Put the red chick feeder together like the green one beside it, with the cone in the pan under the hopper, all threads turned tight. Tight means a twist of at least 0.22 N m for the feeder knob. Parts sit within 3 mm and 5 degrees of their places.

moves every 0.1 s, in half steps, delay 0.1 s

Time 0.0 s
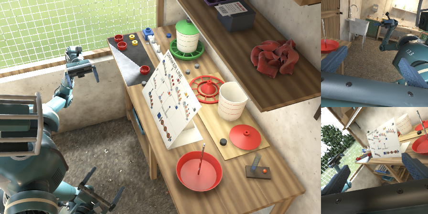C548 R461762397540506591582542461110e447833341 L421761514537507407407501463110e376828554

hold
R500496500 L500496500
R500486500e500486500 L500486500e500486500
R500472500e499472502 L500472500e500472500
R500460500e499460502 L500460500e500460500
R500450500e503450497 L500450500e500452503
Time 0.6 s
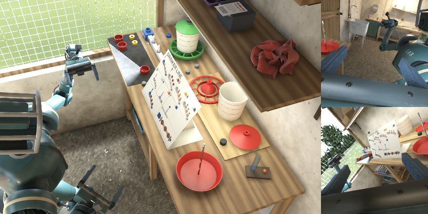C548 R461757397540506591582542461110e447828341 L421756514537507407407501463110e376822554

R500448500e504446495 L500446500e500448506
R500452500e503452497 L500452500e500454503
R500458500e500458500 L500458500e500458500
R500458500e499458502 L500460500e500460500
R500458500e499458502 L500458500e500458500
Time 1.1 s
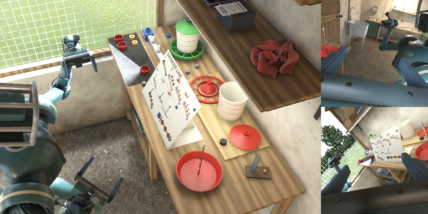C548 R461744397540507591582542461110e448815341 L421743514537507407407501463110e376810555

R500456500e500456500 L500456500e500456500
R500456500e500456500 L500456500e500456500
R500458500e500458500 L500458500e500458500
R500460500e499460502 L500458500e500458500
R500460500e499460502 L500458500e500458500
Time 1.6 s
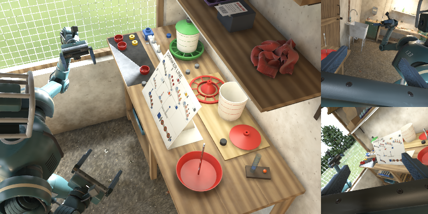C548 R461733397540507591582542461110e448804341 L421732514537507407407501463110e376798555

R500460500e499460502 L500460500e500460497
R500466500e493468505 L500468500e500468494
R500480500e493482505 L500482500e500480494
R500494500
hold
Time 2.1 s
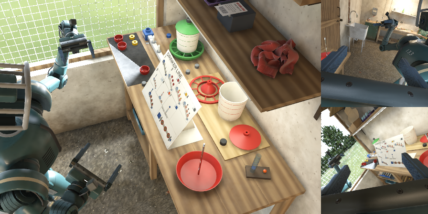C548 R461726397540506591582542461110e446797342 L421726514537507407407501463110e376792554

hold
hold
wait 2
B502503498
B504508495
B507513492
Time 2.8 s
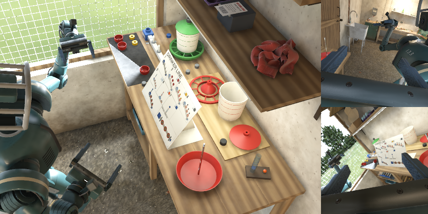C548 R461726398541506591582542461110e447797342 L422725514536507407407501464110e377792555

B510517490
B512521488
B514525486
B516528483
B517531481
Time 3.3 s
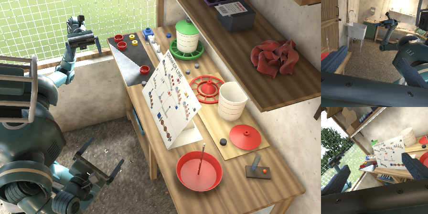C548 R464726405544506589580542457110e447797351 L429725523532507406405501468110e388792567

B519533480
B520535479
B521537478
B521538477
B522538477
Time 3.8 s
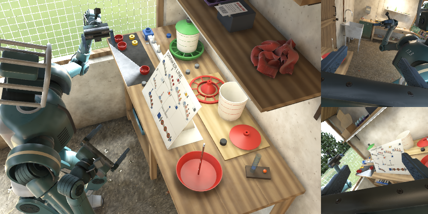C548 R469726418551507586577542451110e448797366 L444726538525507403403501475110e406792586

B522539476
B522538477
B522538477
B521536478
B519534479
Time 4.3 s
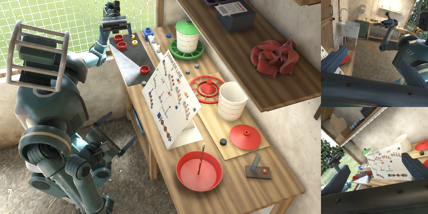C548 R475726431558506581572542445110e450797381 L460725553517507402401501483110e427792603

B517531481
B516529483
B515526485
B513522487
B510518489
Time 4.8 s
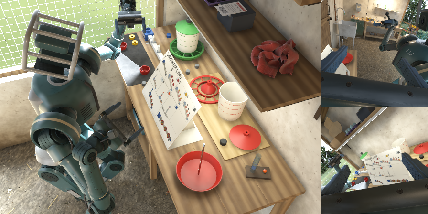C548 R481726441563507577568542440110e452797392 L474726564510507401401501490110e443792615

B508514491
B505510494
B503505497
hold
hold
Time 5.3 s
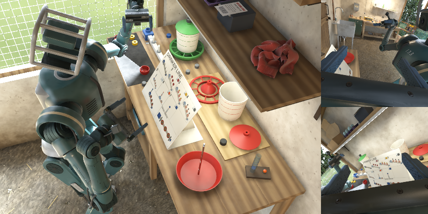C548 R484726444565507576567542439110e453797395 L479726567508507401400501492110e448792619

hold
hold
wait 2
L504500495
L509498489502500501500
L515496479502498504500e509492502
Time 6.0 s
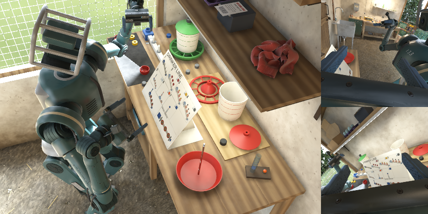C548 R483726444565506576567542439110e453797395 L480726567508507401400501492110e448791619

L520496470503498505500e513490500
L525498461503498505500e516486500
L531498455505496507500e517482502
L534502448505496507500e519480503
L537504442506496505500e519476503
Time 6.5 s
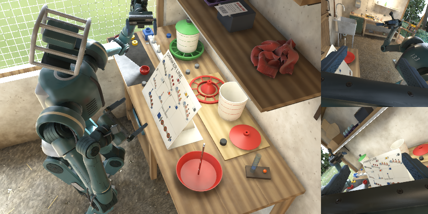C548 R483726444565507576567542439110e453797395 L486725557510511401401496490110e452787619

L539506436508494507500e520472504
L539510433509492505500e520470504
L539516430509490505500
L537520432509490505500
L536524433510490503500e513466506
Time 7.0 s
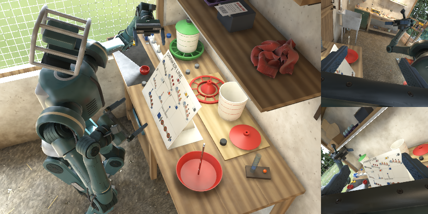C548 R483726444565507576567542439110e453797395 L496728540515519403402492484110e458779620

L533528436510488501500e510464506
L532534441510488501500e509464508
L528536445508490499500e506466508
L526538451507490498500e502466507
L522540459507490498500e499466507
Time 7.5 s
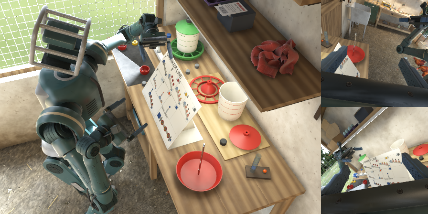C548 R484726444565507576567542439110e453797395 L504736524523527407404493474110e460770622

L519540466507490498500e499470507
L516540472505490497500e498472506
L514538475505492497500e499474504
L511534481505494497500e498478506
L509530487503496497500e496482505
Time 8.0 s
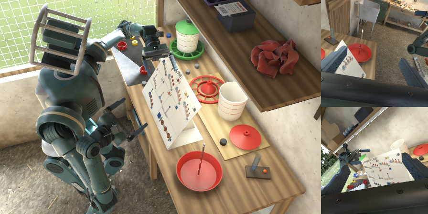C548 R483726444565506576567542439110e453797395 L509746515531532410406497466110e460763623

L506528490503496497500e495486506
L505522494503496497500e496484502
L502516494e496490505
L501514496e496494505
L501510498500498500500e496498505
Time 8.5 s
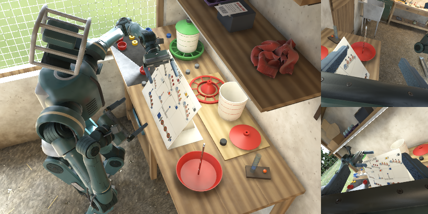C548 R483726444565507576567542439110e454797394 L510752513534533412407500464110e459760624

hold
hold
hold
L504502501500500500460
L521504510500498500460
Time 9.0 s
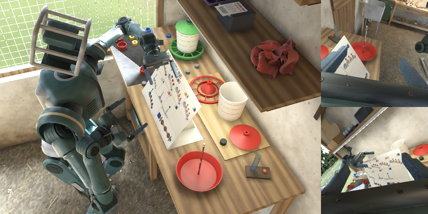C548 R483726444565506576567542439110e454797394 L511753513535533412407500463109e458760624

L541508520500496500460
L568512532503492500460
L588516541503490500462
L599518551502488501500
L601520555502488501500
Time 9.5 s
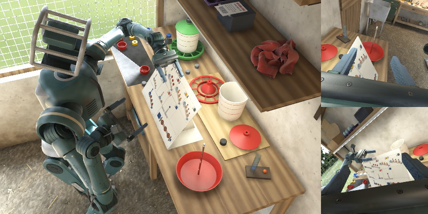C548 R483726444565506576567542439110e454797394 L526755520540534415410500457064e461763623

L599520556503488500500
L597522556504490501500
L595524561506490502500
L593526567507488504500
L583526572509490505500
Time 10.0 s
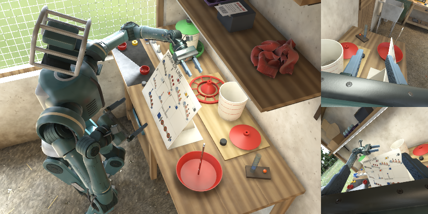C548 R483726444565507576567542439110e454797394 L552761535547537420414500449048e467766618

L579528581510490506500
L565532587515492510500
L550538595518494513500
L532542601521494513500
L519552601522494514500e503480500
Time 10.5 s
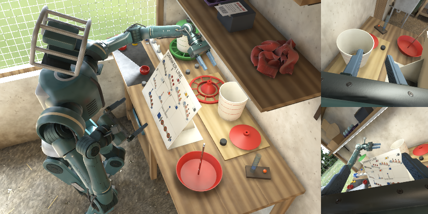C548 R483726444565506576567542439110e454797394 L569770558548550428417500444048e473765614

L510564596518494513500e497490503
L507576587515490510500
L503590574509486508500
L500596558506486505500
L499600544503486503500
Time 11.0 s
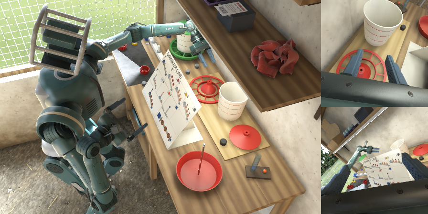C548 R483726444565506576567542439110e453797395 L572789580548564440422500437048e470766616

L501596533501486498500
L505576515501490498500
L507552501
L505524494500498500500
L501508498
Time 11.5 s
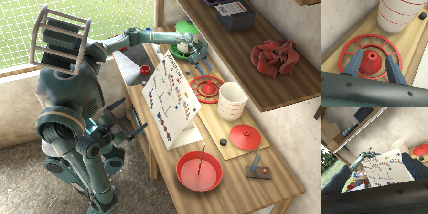C548 R483726444565507576567542439110e453797395 L573808585553564445428501431048e468772616

hold
hold
L505518494
L512536489
L514548483
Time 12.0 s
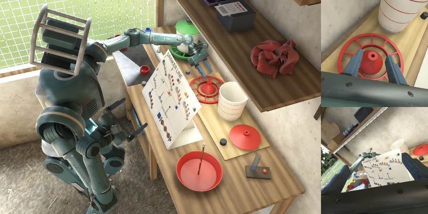C548 R483726444565506576567542439110e453797395 L573811584553564445428500431048e469774614

L516544485499500502500
L514540483
L512534486
L507520492
hold
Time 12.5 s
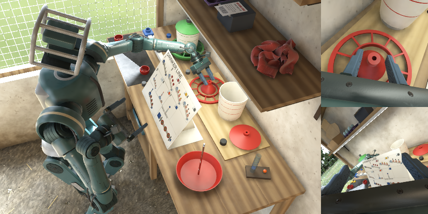C548 R483726444565507576567542439110e453797395 L577822580553564444428499431048e473778609

L502500501
L502500501501500498466
hold
L500500500500500500500
hold
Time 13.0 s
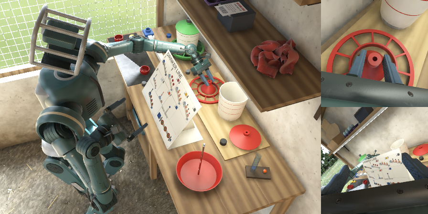C548 R483726444565506576567542439110e453797395 L577822581553564445428500431027e473778609

hold
hold
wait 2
L500476500
L498450499
L495420493500502500500
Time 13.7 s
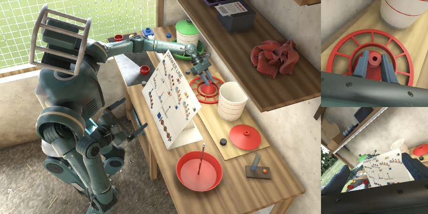C548 R484726444565507576567542439110e453797395 L577819580553564445428500431025e473776610

L490404487500504500500
L484392479500506500500
L476392469500510500500
L474396459499510502500
L478402449497510500500
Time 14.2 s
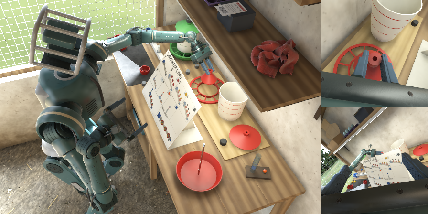C548 R483726444565506576567542439110e453797395 L573793575550564442424500435025e471766615

L483414430
L494430415498500499500
L505450399500494500500
L515466394500490500500
L520478388498488499500e537484463
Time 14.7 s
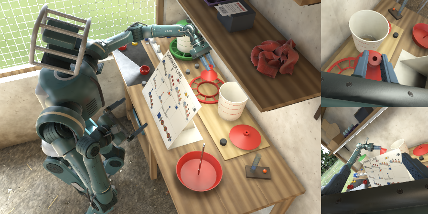C548 R483726444565506576567542439110e453797395 L571775554550564441424499435025e477761610

L521486389498488499500
L523492390498490499500
L524494389498492499500
L527498389500494500500
L527500392501496498500
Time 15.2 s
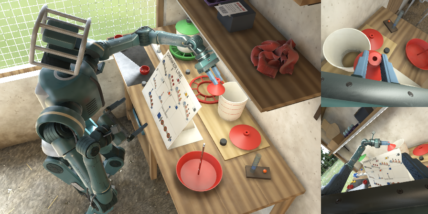C548 R483726444565507576567542439110e453797395 L577772525555563446430499429025e489758595

L526500390501496498500
L520500391500496500500
L503494389500496500500
L486488393500496500500
L464480398500494500500
